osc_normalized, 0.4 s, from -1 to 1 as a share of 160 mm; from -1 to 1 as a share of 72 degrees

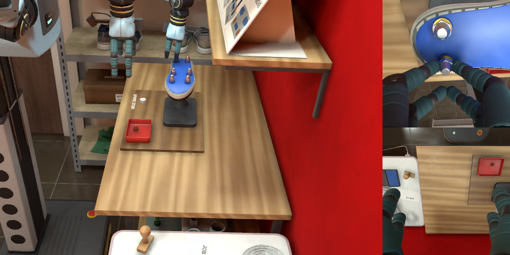R 359 -200 419, 0 0 -100, 0 100 0, 112, tips 19 -66 131, 19 66 131, -19 66 131, -19 -66 131. L 486 234 236, -14 2 -99, -11 -99 0, 11, tips 19 13 131, 19 -15 131, -19 -5 128, -19 7 128. Base. Camera 495 -1264 940, 4 82 -57, 100 -2 5

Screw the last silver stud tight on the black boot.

[0.000, 0.000, 0.000, 0.000, 0.000, 0.000, -1.00, 0.000, 0.000, 0.000, 0.000, 0.000, 0.000, 0.000, 0.000, 0.000, 0.000, 0.000, 0.000, 0.060, 0.070, -0.001, -0.002, 0.003, -0.688, 1.00, 0.000, 0.000, 0.000, 0.000, 0.000, 0.000, 0.000, 0.000, 0.000, 0.000, 0.000, 0.000, 0.000, 0.000, 0.000]
